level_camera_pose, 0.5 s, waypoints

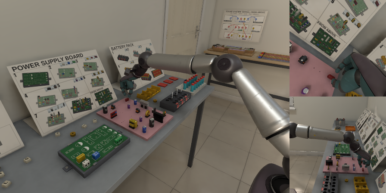R -90 418 852, -1 100 0, -79 -1 61, 8, tips 15 30 124, 15 63 125, 7 43 74, -10 40 66, -21 39 59. Base. Camera 1251, 1 45 89, 100 -2 0
R478605463499600500421499561008t500500500i500500500m500500500r500500500l500500500 B500500500

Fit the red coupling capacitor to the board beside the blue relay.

R478610463499600500421499561008l501500499
